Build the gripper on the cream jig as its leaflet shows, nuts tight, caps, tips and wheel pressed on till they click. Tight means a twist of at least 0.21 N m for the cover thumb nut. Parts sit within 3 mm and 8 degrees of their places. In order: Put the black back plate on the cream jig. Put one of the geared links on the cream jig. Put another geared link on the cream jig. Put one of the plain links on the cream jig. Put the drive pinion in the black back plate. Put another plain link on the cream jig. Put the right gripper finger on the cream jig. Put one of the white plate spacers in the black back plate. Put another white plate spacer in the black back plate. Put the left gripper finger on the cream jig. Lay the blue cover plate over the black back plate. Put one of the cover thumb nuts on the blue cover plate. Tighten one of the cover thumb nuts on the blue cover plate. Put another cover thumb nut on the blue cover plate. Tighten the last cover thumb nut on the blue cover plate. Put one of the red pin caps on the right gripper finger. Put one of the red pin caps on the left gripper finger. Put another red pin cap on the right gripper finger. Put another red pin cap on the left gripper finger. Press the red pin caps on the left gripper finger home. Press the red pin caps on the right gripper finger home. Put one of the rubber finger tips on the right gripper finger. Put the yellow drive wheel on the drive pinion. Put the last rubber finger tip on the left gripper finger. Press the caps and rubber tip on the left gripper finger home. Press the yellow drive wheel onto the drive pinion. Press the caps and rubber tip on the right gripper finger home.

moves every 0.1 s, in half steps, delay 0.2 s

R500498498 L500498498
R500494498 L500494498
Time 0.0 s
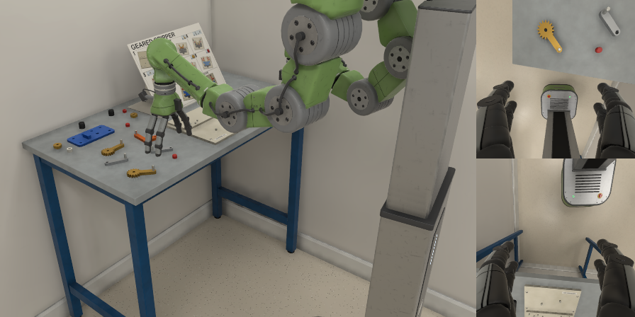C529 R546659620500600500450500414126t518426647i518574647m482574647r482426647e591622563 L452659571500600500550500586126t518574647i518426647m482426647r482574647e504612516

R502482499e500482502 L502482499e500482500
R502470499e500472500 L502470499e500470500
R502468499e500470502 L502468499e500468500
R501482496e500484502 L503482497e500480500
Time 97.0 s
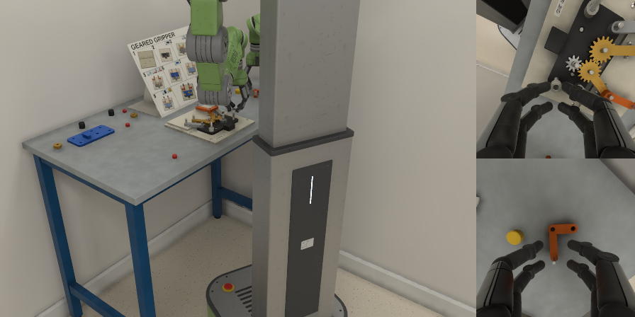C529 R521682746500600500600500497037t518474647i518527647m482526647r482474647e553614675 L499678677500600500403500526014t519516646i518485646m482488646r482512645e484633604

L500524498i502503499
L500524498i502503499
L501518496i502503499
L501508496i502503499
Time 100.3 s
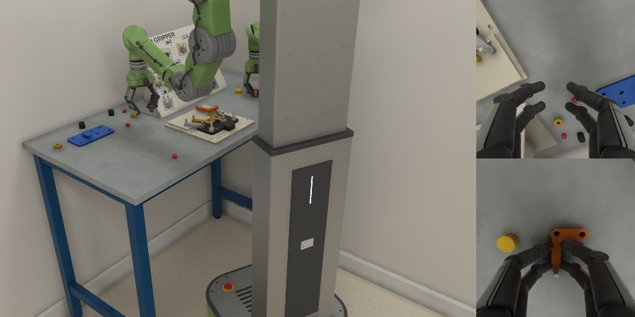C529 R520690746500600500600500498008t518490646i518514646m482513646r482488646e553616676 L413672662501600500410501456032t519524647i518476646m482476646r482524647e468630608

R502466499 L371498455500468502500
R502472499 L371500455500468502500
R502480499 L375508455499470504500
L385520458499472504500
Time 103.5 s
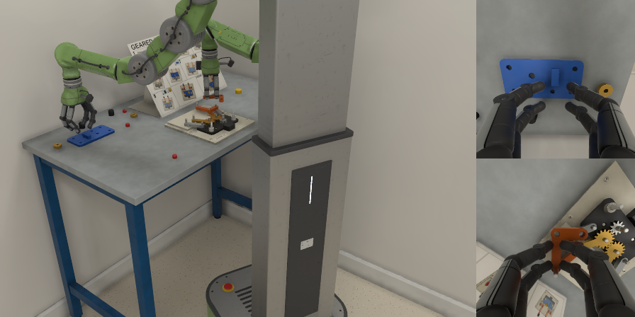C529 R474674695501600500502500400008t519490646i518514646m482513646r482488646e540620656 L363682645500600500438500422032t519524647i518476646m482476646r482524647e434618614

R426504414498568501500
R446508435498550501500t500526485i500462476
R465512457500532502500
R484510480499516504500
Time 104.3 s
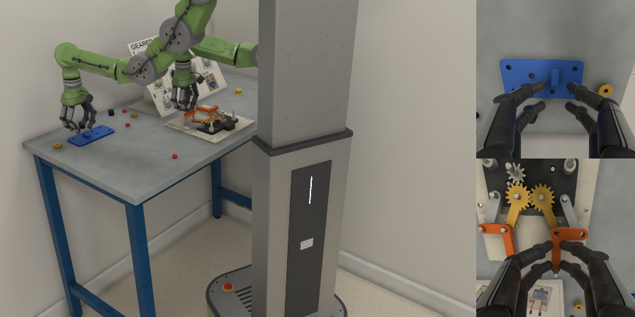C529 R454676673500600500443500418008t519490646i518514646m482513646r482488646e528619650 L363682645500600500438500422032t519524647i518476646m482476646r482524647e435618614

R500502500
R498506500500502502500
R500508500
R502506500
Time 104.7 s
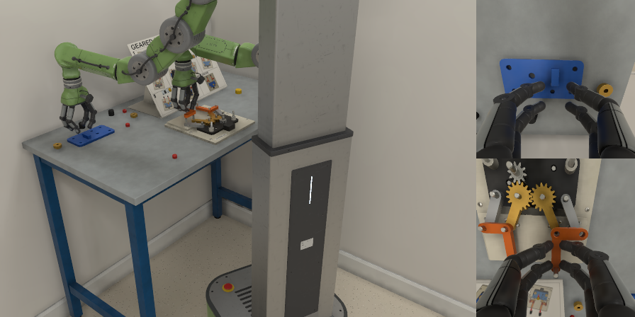C529 R453677673500600500443500418008t519490646i518514646m482513646r482488646e528619650 L363682645500600500438500422032t519524647i518476646m482476646r482524647e434618614

R504506499
R504508499
R504512499
R502516500
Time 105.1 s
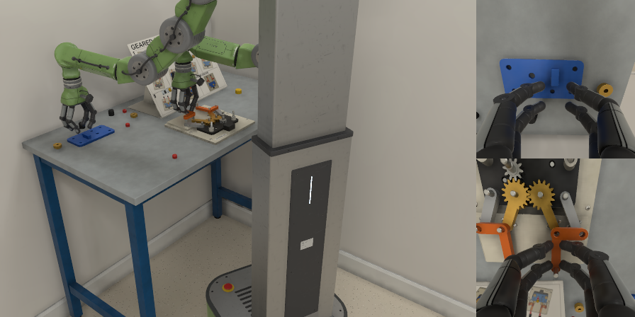C529 R453679674499600500443499418008t519490646i518514646m482513646r482488646e528619651 L363682645500600500438500422032t519524647i518476646m482476646r482524647e434618614

R502516499
R502514499
hold
hold
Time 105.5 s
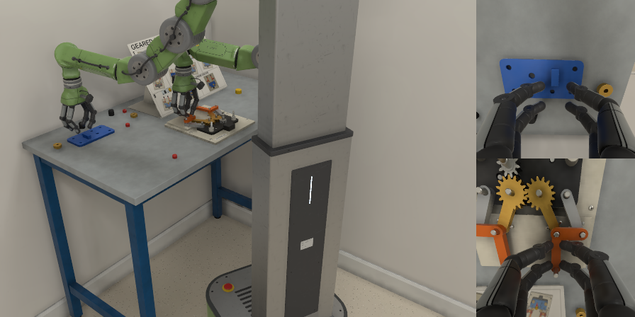C529 R453682673500600500443499418008t519490646i518514646m482513646r482488646e528620651 L363682645500600500438500422032t519524647i518476646m482476646r482524647e434618614

hold
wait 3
R504498501
hold
hold
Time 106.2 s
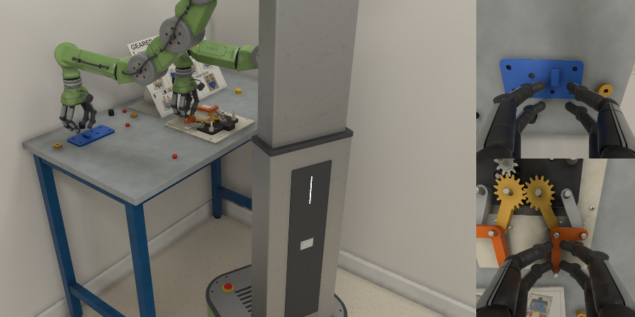C529 R453683673499600500443499418008t519490646i518514646m482513646r482488646e528620651 L363682645500600500438500422032t519524647i518476646m482476646r482524647e434618614

hold
Rt500514494i500479490m500479490r500519491 L504508499505500497500t500495500i500505500m500504500r500495500
Rt500501500i500499500m500499500r500501500 L506518499508498494500
R502496499t500499500i500501500m500501500r500499500 L506524499t500495500m500505500r500495500
Rt500499500i500501500m500501500r500499500 L504522499502500499500t500495500i500505500m500505500r500495500
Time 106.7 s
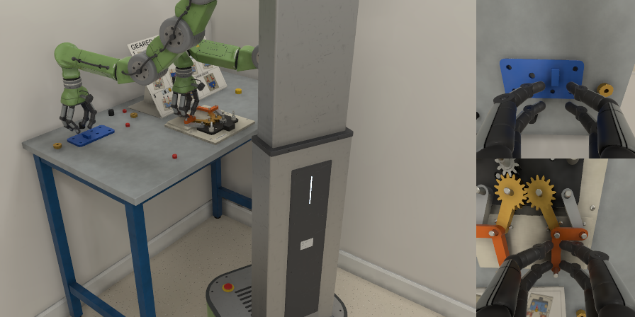C529 R453683674499600500443499418008t519490646i518514646m482513646r482487646e528620651 L363683645501600501438502422030t519523647i518476646m482476646r482523647e434618614

Rt500499499i500501499m500501499r500499499 L502516499t500495500i500505500m500504500r500495500
Rt500498499i500502499m500502499r500498499 L503508497t500495500i500505500m500505500r500495500
Rt500494500i500504500m500504500r500495500 Lt500495500i500505500m500505500r500495500
R502494499 L504502499t500495500i500505500m500505500r500498500
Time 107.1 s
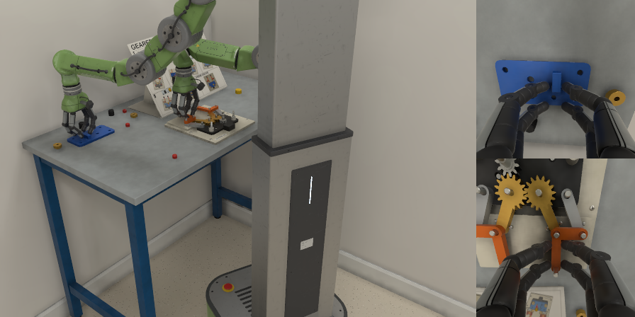C529 R453682674499600500443499418013t519487647i518516647m482515647r482485646e528620651 L364688646503600504438505422017t519516647i518483646m482482646r482517647e433617614

R502484499r500498501 Lt500501500i500501500m500505500r500501500
R504472501 Lm500505500
R512466509500490500500 Li500500499m500505500
R522466522500476500500i500499500 Lm500505500
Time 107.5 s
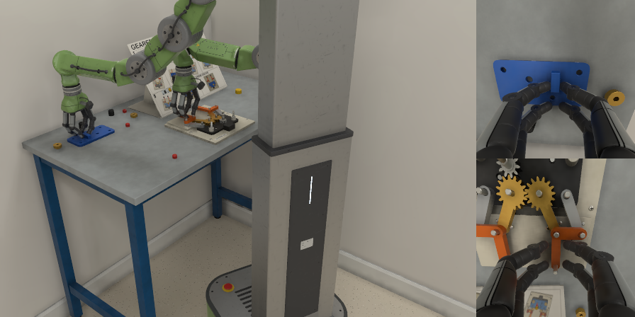C529 R453681673499600500443499418022t519482647i518520646m482519646r482481646e528620651 L364688645503600504438505422011t519513647i518485647m482488646r482514647e433617614

R541472545500448498500 Lm500505500
R558480565500420498500 Lt500491497i500515495m500513494r500487495
R568488578500402500500e536490523 Lt500481491i500529486m500525484r500473486e498500500
R571492583500396500500 Lt500473485i500538477m500531476r500465478
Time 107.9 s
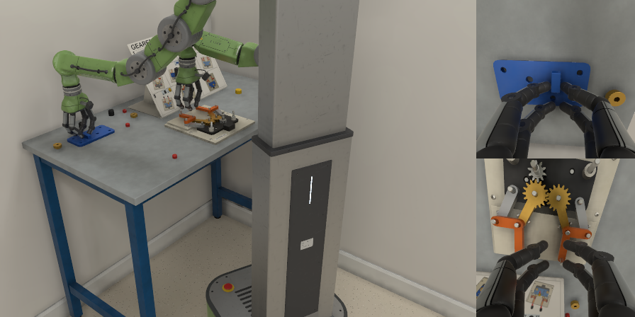C529 R458675678499600500459500409022t519481647i518519646m482519646r482481647e531619652 L364688645503600504438505422012t519513646i518485646m482494647r482514646e433617614

R569494580500392498500 L504500499i500536477m500529478
R568494578502390499500 Li500536477
R567494574502392500500
R569496574502392500500
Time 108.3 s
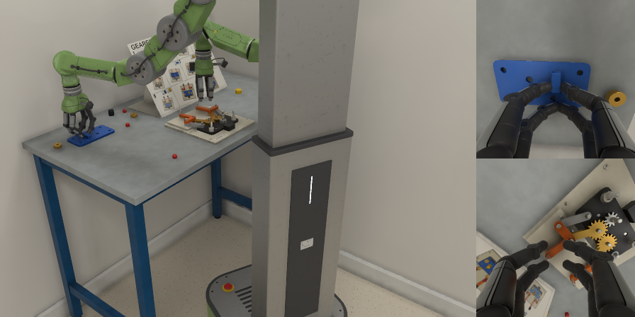C529 R472673695499600499530499404022t519481647i518519646m482519646r482481647e538618656 L364688645503600504438505422007t519512646i518488646m482499643r482509644e433617614

R568496576502390500500 L504496499
R566496578502390500500 L504494499
R568496578502392499500 L502486499
R570494578502392499500 L500478500
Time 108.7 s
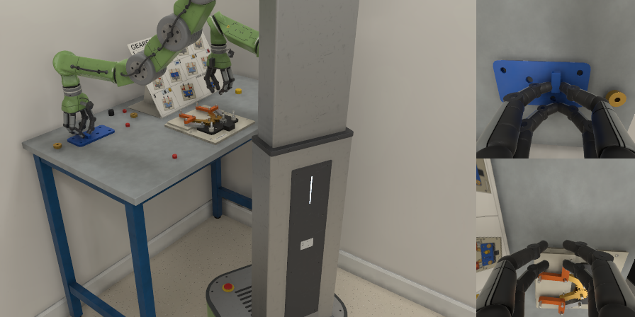C529 R485672710499600499588500452022t519481647i518519646m482519646r482481647e544616660 L364688645503600504438505422007t519511645i518488646m482499643r482509644e433618613

R570494578502396500500 L500468500
R568494576502404500500 L502462499
R557494561502428500500 L502464499
R541496543500450500500 L504472499
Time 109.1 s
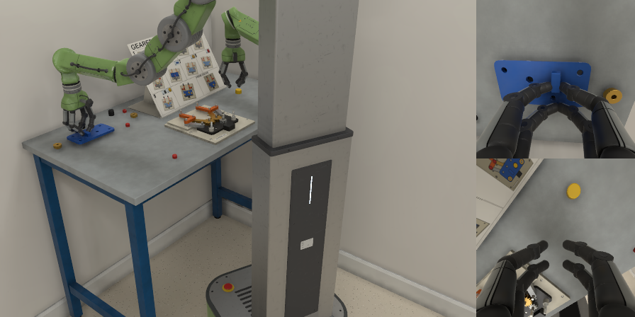C529 R499671727500600499597501526022t519481647i518519646m482519646r482481647e548612666 L364685645503600504438505422007t519511645i518488646m482499643r482509644e434618613

R522496522500474500500 L502482499
R509498506
hold
hold
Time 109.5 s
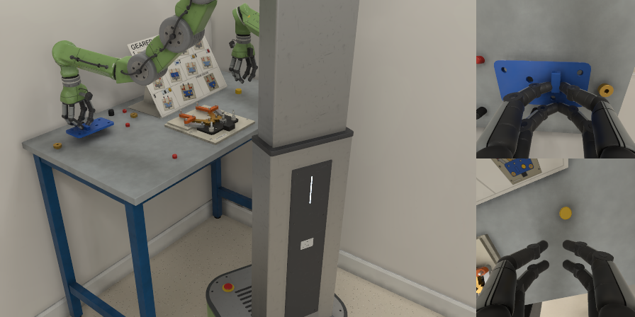C529 R507670737499600499579501561022t519481647i518519646m482519646r482481647e549609671 L364679645503600504438505422007t519511645i518488646m482499643r482509644e434618613

hold
hold
L506494501
hold
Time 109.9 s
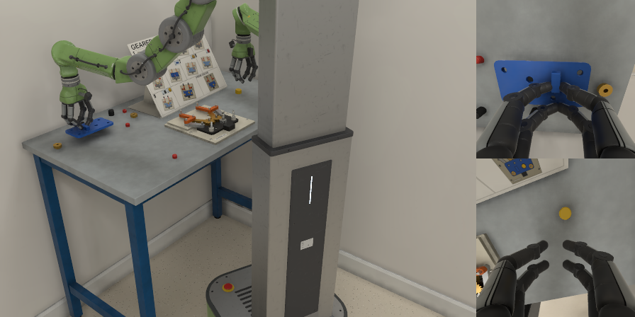C529 R507670737500600499579501561022t519481647i518519646m482519646r482481647e549609671 L364680645503600504438505422007t519511645i518488646m482499643r482509644e434617613

L506494499
hold
hold
L502496499
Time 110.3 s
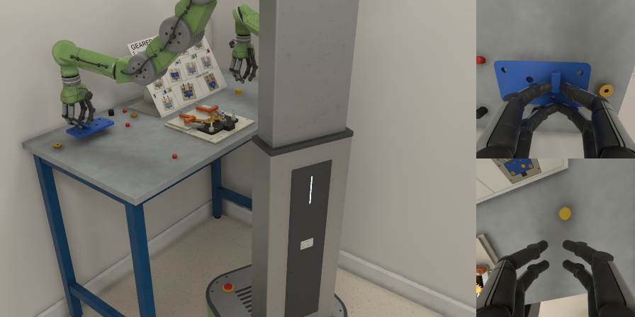C529 R507671737500600499579501561022t519481647i518519646m482519646r482481647e549609671 L364679646503600504438505422007t519511645i518488646m482499643r482509644e434618613

Rt500502499i500498499m500498499r500502499 L506488499
R504498499t500508497i500489496m500489496r500512496 L514470501
Rt500501500i500498500m500498500r500502500 L538458505
R504496499t500507497i500489496m500489496r500511496 L575460512
Rt500498502i500504502m500503502r500496502 L610470522
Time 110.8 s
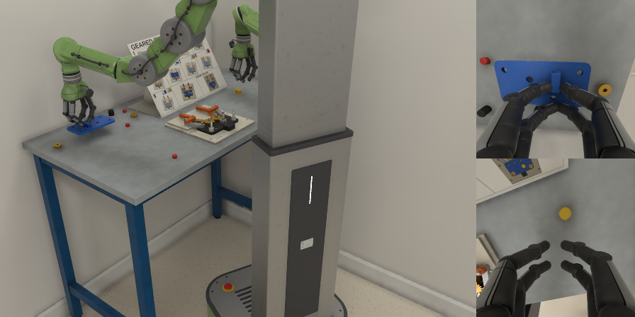C529 R507670737500600499579501561012t519486645i518513644m482513644r482487645e549609671 L366676646503600504438505422007t519511645i518488646m482499643r482509644e435618613

Ri500504502m500504502 L626482530
Rt500496502 L633492538500502498500
L634498543501502496500
L631498546
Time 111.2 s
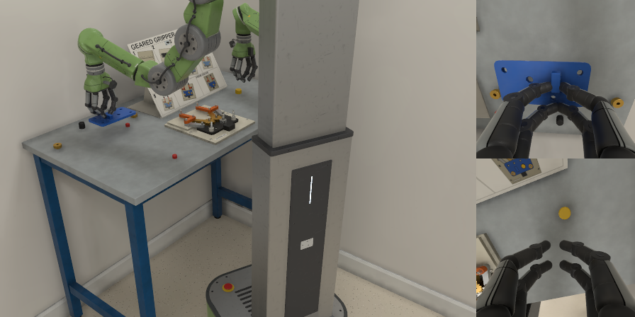C529 R508670737500600499579501561014t519485647i518515646m482515646r482485646e549609671 L387671650502600504438504422007t519511645i518488646m482499643r482509644e449625611

L630498548
L630500548
L633500546502502499500
L634498543
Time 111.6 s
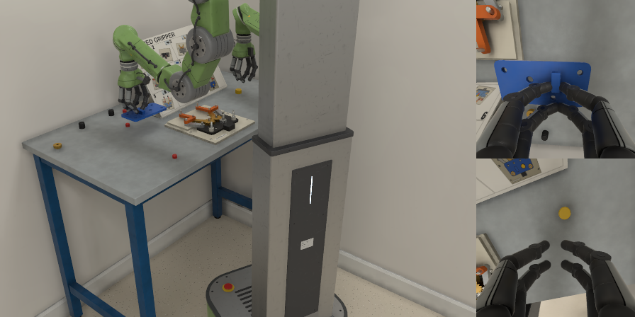C529 R508670737500600499579501561016t519484647i518516646m482516646r482484647e549609671 L414671660502600504438505422007t519511645i518488646m482499643r482509644e465630608

L636498535
L637498523
L640498509
L635500494503500497500
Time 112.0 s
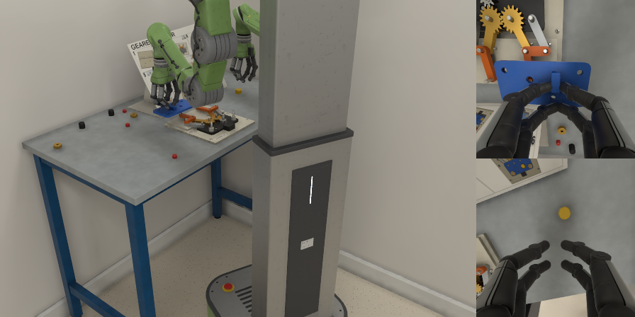C529 R508670737500600499579501561016t519484647i518516646m482516646r482484647e549609671 L441671668502600505437505422007t519511645i518488646m482499643r482509644e476633603

L626500479
L608502470
L579506470
L549508477
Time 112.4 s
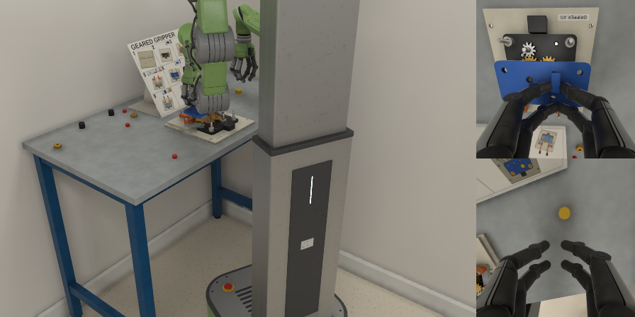C529 R508670737500600499579501561016t519484647i518516646m482516646r482484647e549609671 L467671666502600506437506422007t519511645i518488646m482499643r482509644e482634593

hold
L507500496
hold
L502498499500502498500
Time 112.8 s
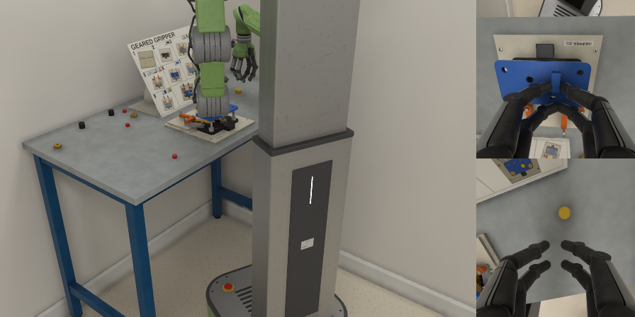C529 R508670737500600499579501561016t519484647i518516646m482516646r482484647e549609671 L476672662503600506437506423007t519511645i518488646m482499643r482509644e483634586

hold
hold
hold
R500500498 L500498498
R499500498 L499500498
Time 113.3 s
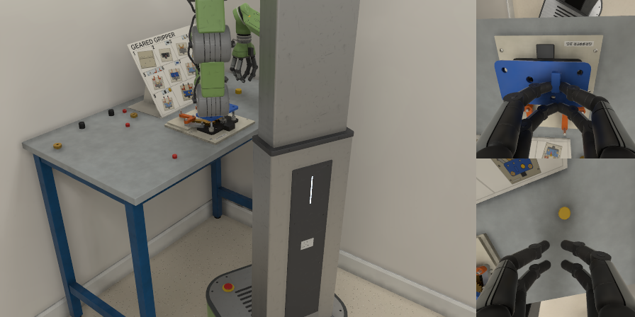C529 R508670737500600499579501561016t519484647i518516646m482516646r482484647e549609671 L476672662503600506436507423007t519511645i518488646m482499643r482509644e483634586

hold
hold
hold
L502502499500498500500
L502508499i501537476
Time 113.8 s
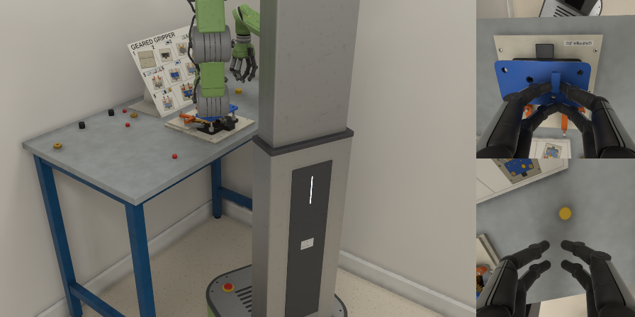C529 R508670737500600499579501561016t519484647i518516646m482516646r482484647e549609671 L476672662504600506436507423007t519511645i518488646m482499643r482509644e483634586

L502510499
L502508499
L500506498
L500508498
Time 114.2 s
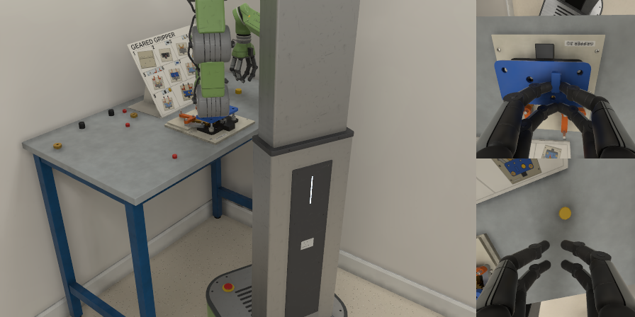C529 R508670737500600499579501561016t519484647i518516646m482516646r482484647e549609671 L476674662503600506437507423007t519511645i518488646m482499643r482509644e483635585

L500512498
L502518499
L500520498
L500518498
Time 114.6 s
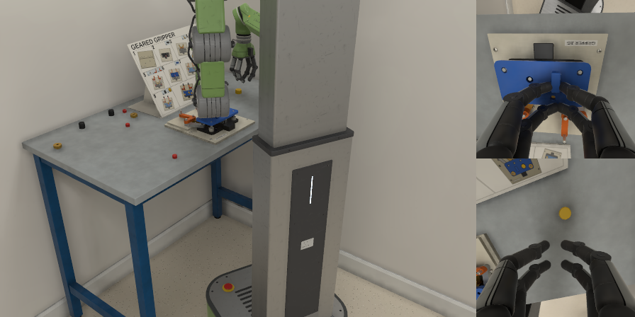C529 R508670737500600499579501561016t519484647i518516646m482516646r482484647e549609671 L476677662503600506437507422007t519511645i518488646m482499643r482509644e483635585

L500510498
hold
hold
hold
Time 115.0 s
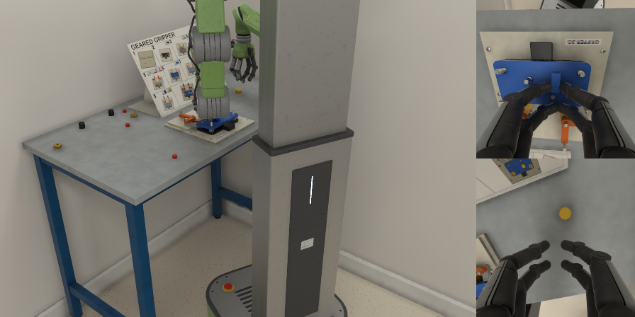C529 R508670737500600499579501561016t519484647i518516646m482516646r482484647e549609671 L476680662503600506437507422007t519511645i518488646m482499643r482509644e483635584

L502500499t500487494i500521490m500516491r500483492
Lt500501500i500501500m500501500r500499500
L500498498i500499500m500499500r500501500
Lt500501500i500499500m500499500r500501500
L500500498t500501499i500499499m500499499r500501499
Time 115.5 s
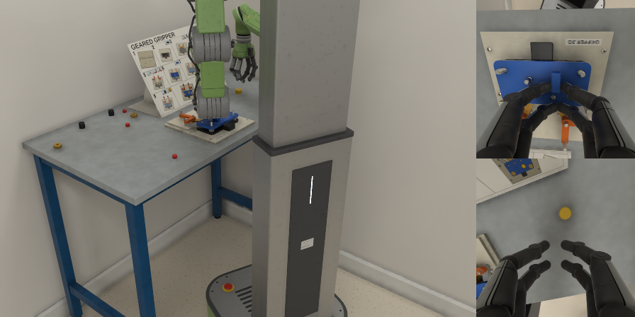C529 R508670737500600499579501561016t519484647i518516646m482516646r482484647e549609671 L476680662504600506437507423010t519513646i518487647m482498644r482510645e483635584

Lt500502499i500498499m500498499r500502499
L500498498t500510501i500491500m500486501r500509501
L500494498t500516501i500486500m500478502r500516502
L500484498t500516501i500486500m500477502r500517502
L498474500i500491500m500484501
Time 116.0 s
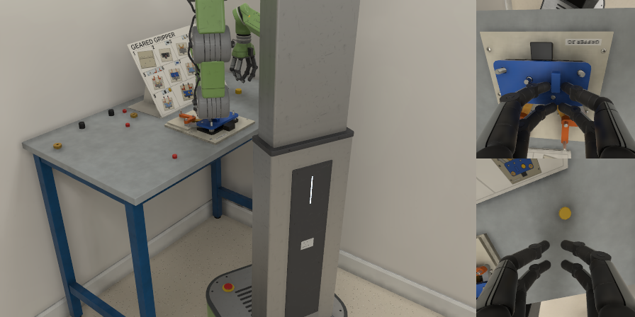C529 R508670737500600499579501561016t519484647i518516646m482516646r482484647e549609671 L476680662504600506437507423018t519517645i518483646m482493644r482514644e483635584

L481474504t499503500
L457482508500498500500r500503500
L420490516498496501500t500499500
L391494519498496501500
